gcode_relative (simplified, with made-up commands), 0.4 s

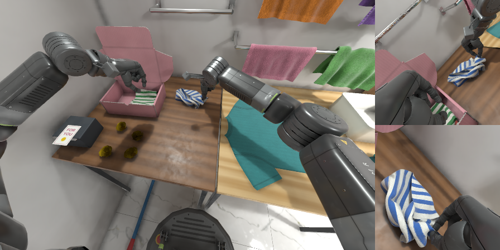R 688 13 815, -1 0 -100, 99 16 -1, 0, tips 16 40 122, 16 55 123, 7 45 63, -10 43 56, -22 42 51. L 553 256 952, 18 -9 -98, -90 39 -21, 7, tips 15 -31 124, 15 -63 126, 6 -44 74, -10 -40 66, -21 -40 59. Base. Head 8 42. Camera 161 14 1251, 61 10 -79, 14 -99 -2

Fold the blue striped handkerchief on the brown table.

T1 G91 G1 X0.0 Y1.3 Z5.9 A0.0 B-0.5 C0.0 S0.0
